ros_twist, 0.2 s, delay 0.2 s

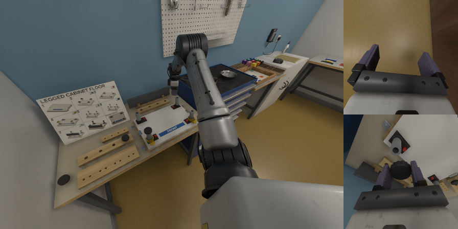R 213 -817 1018, 0 0 -100, -5 100 0, 45. L 75 359 392, -31 43 -84, 93 31 -19, 94. Base. Head -85 44. Camera 167 -82 1491, 6 -72 -69, -100 -9 0

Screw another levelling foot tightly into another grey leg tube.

right_twist: {linear: {x: 0.000, y: 0.000, z: 0.000}, angular: {x: 0.00, y: 0.00, z: 0.00}}
right_gripper: {position: 0.040}
left_twist: {linear: {x: 0.000, y: 0.000, z: 0.000}, angular: {x: 0.00, y: 0.00, z: 0.00}}
left_gripper: {position: 0.094}
cmd_vel: {linear: {x: 0.000, y: 0.000}, angular: {z: 0.00}}
head: {pan: 0.00, tilt: 0.00}
